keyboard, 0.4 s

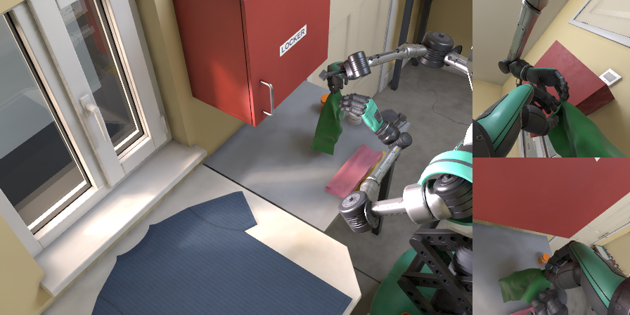R 223 1090 1284, -3 99 10, -26 -10 96, 0, tips 16 42 123, 21 56 125, 4 56 125, -12 51 121, -28 53 109. L 254 1125 1252, -87 8 49, 7 100 -3, 9, tips 15 -36 123, 21 -58 125, 4 -61 125, -12 -57 121, -28 -59 109. Base. Camera 2169, -7 73 68, 100 9 0

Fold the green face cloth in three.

L> x9 thumb 1 -7 -1 index 0 3 -1 middle 0 2 0 ring 0 2 0 little 0 2 0
